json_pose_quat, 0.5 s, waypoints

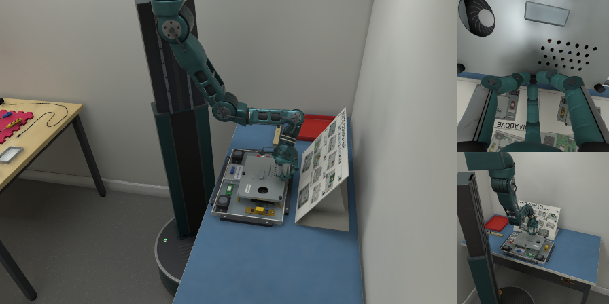R 287 319 72, 1 0 -100, -63 78 -1, 11, tips 0 -14 152, 13 7 152, -12 7 152. Base. Camera 1258 -176 1043, -76 21 -62, 30 95 -5
{"arm": {"position": [0.287, 0.319, 0.072], "rotation": [0.004, -0.334, 0.942, -0.003], "gripper": 0.011, "thumb": [0.000, -0.014, 0.152], "index": [0.013, 0.007, 0.152], "middle": [-0.012, 0.007, 0.152]}, "base": [0.000, 0.000, 0.000]}

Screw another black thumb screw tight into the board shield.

{"arm": {"position": [0.286, 0.318, 0.071], "rotation": [-0.001, -0.795, 0.607, -0.002], "gripper": 0.020, "thumb": [0.000, -0.018, 0.152], "index": [0.016, 0.009, 0.152], "middle": [-0.016, 0.009, 0.152]}}
